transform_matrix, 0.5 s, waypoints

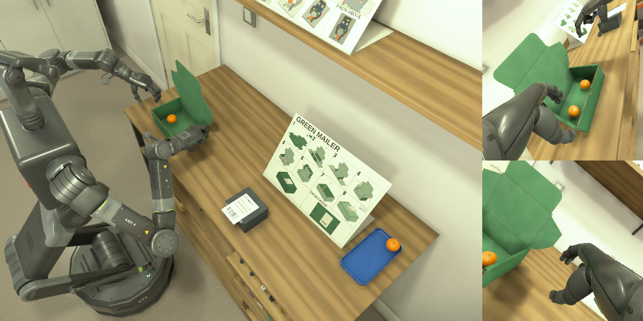R 485 -155 969, 49 11 -87, 85 19 50, 65, tips 15 7 124, 24 86 125, 6 87 125, -10 40 66, -21 39 60. L 435 180 976, 10 -9 -99, -73 67 -13, 65, tips 15 -7 124, 24 -86 125, 6 -87 125, -10 -41 66, -22 -39 59. Base. Camera 100 -969 1932, 37 51 -78, 81 -59 0
right matrix: -0.222 0.845 0.486 0.485 0.975 0.192 0.112 -0.155 0.001 0.499 -0.867 0.969; gripper: 0.065; thumb: 0.015 0.007 0.124; index: 0.024 0.086 0.125; middle: 0.006 0.087 0.125; ring: -0.010 0.040 0.066; little: -0.021 0.039 0.060
left matrix: -0.671 -0.735 0.101 0.435 -0.741 0.665 -0.087 0.180 -0.003 -0.133 -0.991 0.976; gripper: 0.065; thumb: 0.015 -0.007 0.124; index: 0.024 -0.086 0.125; middle: 0.006 -0.087 0.125; ring: -0.010 -0.041 0.066; little: -0.022 -0.039 0.059
base: 0.000 0.000 0.000

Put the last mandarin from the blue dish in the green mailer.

right matrix: -0.222 0.845 0.487 0.485 0.975 0.191 0.113 -0.155 0.002 0.500 -0.866 0.969; thumb: 0.015 0.006 0.124
left matrix: -0.670 -0.735 0.101 0.435 -0.742 0.665 -0.086 0.180 -0.004 -0.133 -0.991 0.976; thumb: 0.016 -0.007 0.124; little: -0.021 -0.039 0.059
base: 0.008 -0.122 0.013
